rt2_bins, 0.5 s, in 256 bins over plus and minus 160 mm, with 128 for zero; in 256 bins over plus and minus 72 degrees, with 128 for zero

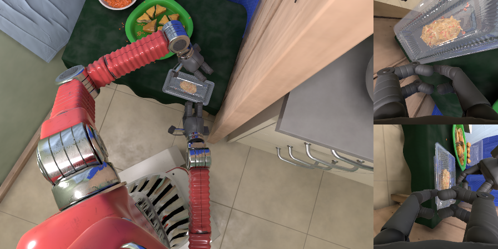R 391 320 37, 27 80 -53, 42 40 81, 0, tips 0 0 147, 18 11 108, -18 11 108, -18 -11 108. L 483 418 38, 24 -31 -92, -30 88 -37, 0, tips 0 0 147, 18 -11 108, -18 -11 108, -18 11 108. Camera 296 136 1001, 6 13 -99, 90 -45 -1

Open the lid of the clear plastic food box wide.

0 129 128 127 128 128 128 255 128 128 128 128 128 128 128 128 128 128 128 128 124 123 125 128 128 128 255 128 128 128 128 128 128 128 128 128 128 128 128
